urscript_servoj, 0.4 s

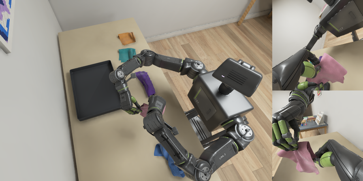R joints 95 37 -73 74 137 -80 -4, 473 -73 1012, -56 38 -73, 51 86 6, 0, tips 15 39 125, 22 49 125, 4 47 126, -13 47 122, -27 49 110. L joints 98 16 -59 76 131 -92 -68, 403 -39 1069, 7 -35 -93, 75 63 -19, 0, tips 16 -45 121, 20 -59 125, 4 -58 125, -13 -54 122, -28 -56 109. Torso joints 258. Base. Camera 618 275 1835, -18 -49 -85, -94 33 0
servoj([1.6501, 0.6395, -1.2792, 1.2875, 2.3902, -1.3903, -0.0739]) # right
rq_move(255) # right
set_thumb([0.015, 0.039, 0.125]) # right
set_index([0.022, 0.049, 0.125]) # right
set_middle([0.004, 0.047, 0.126]) # right
set_ring([-0.013, 0.047, 0.122]) # right
set_little([-0.027, 0.049, 0.110]) # right
servoj([1.7165, 0.2793, -1.0212, 1.3248, 2.2934, -1.6006, -1.1900]) # left
rq_move(255) # left
set_thumb([0.016, -0.045, 0.121]) # left
set_index([0.020, -0.059, 0.125]) # left
set_middle([0.004, -0.058, 0.125]) # left
set_ring([-0.013, -0.054, 0.122]) # left
set_little([-0.028, -0.056, 0.109]) # left
set_torso([0.258])
set_base([0.000, 0.000, 0.0000])

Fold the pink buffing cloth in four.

set_thumb([0.017, 0.060, 0.117]) # right
set_index([0.020, 0.037, 0.121]) # right
set_middle([0.005, 0.041, 0.123]) # right
set_ring([-0.013, 0.048, 0.122]) # right
servoj([1.7202, 0.2849, -1.0158, 1.3268, 2.2977, -1.6067, -1.1859]) # left
rq_move(165) # left
set_thumb([0.015, -0.021, 0.124]) # left
set_index([0.021, -0.071, 0.126]) # left
set_middle([0.004, -0.071, 0.125]) # left
set_ring([-0.013, -0.070, 0.122]) # left
set_little([-0.027, -0.072, 0.110]) # left
set_base([0.000, 0.000, -0.0002])
